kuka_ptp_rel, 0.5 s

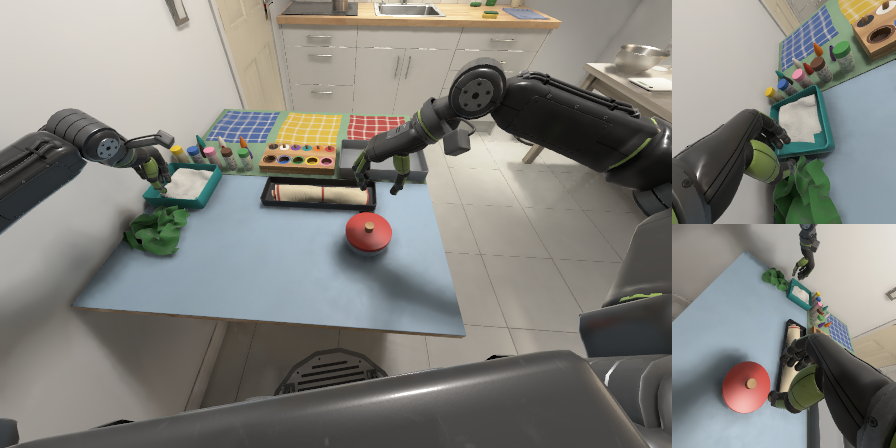R joints 95 58 -82 113 104 -64 -11, 433 -150 189, -1 0 -100, 41 91 -1, 48, tips 15 15 125, 21 78 125, 4 79 125, -12 78 122, -28 81 109. L joints 81 57 -77 87 57 -69 41, 597 375 116, -1 10 -99, -99 -17 -1, 24, tips 15 -27 124, 21 -67 125, 4 -67 125, -12 -67 122, -28 -69 109. Torso joints 336. Base. Camera 96 -10 517, 60 -9 -79, -14 -99 0

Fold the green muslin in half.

R: GRIP(48.6)
L: PTP_REL {A1 -1.43, A2 1.67, A3 -0.56, A4 7.91, A5 -7.37, A6 -11.26, A7 23.27}
